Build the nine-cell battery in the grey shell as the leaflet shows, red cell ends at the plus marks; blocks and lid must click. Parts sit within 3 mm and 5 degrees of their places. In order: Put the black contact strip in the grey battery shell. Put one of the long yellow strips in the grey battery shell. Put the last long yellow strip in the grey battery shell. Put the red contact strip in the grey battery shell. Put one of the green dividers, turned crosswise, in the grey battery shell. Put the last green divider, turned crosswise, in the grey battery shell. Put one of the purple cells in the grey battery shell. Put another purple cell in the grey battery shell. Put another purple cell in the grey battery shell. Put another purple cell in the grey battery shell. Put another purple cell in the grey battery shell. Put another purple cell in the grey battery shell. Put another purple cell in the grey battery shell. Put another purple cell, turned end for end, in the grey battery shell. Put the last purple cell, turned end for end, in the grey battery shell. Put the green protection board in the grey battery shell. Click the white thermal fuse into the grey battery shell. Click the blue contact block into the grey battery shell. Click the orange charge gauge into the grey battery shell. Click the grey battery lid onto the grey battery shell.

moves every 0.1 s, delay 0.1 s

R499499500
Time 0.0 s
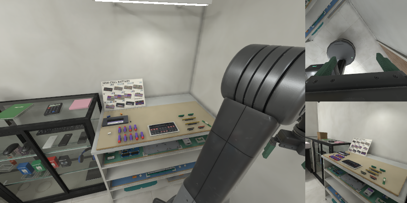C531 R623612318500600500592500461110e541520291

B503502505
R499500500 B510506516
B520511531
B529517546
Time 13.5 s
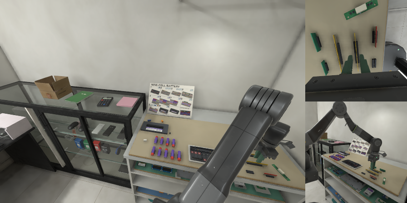C531 R649665356500600500478500403018e581551325

hold
R498505499
R498511498
R499513498
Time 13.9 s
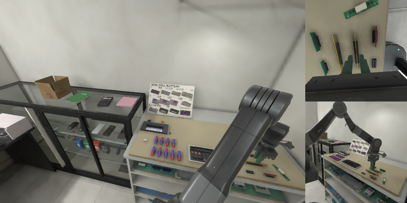C531 R649667356500600500478500403018e582551326

R499511499
R498508500
R498505500
R499502499
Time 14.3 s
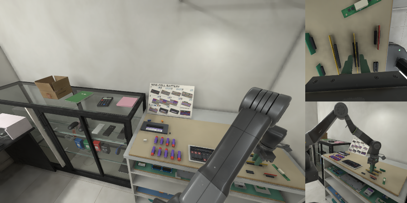C531 R649672356500600500478500403018e583554327

hold
hold
R499499500500500500482
hold
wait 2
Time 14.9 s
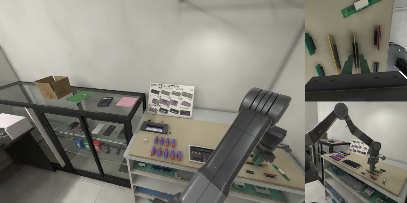C531 R649672356500600500478500403018e584554327

hold
hold
hold
hold
R498492499
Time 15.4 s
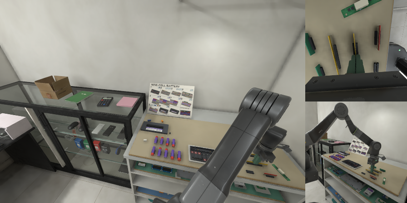C531 R649672356500600500478500403000e584554327

R496484500
R484476504
R469474508
R454480513
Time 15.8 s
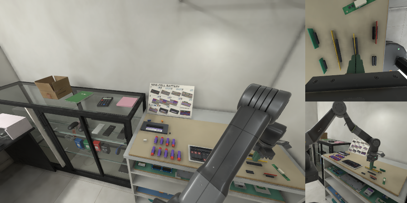C531 R642664358500600500478500403000e577547325

R445490515
R441497516
R441499516
R440499517
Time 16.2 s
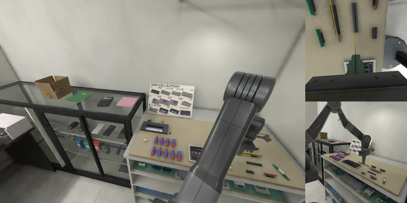C531 R618661365501600500478500403000e562539327

R440499516
R442499516
R445499515
R451500513
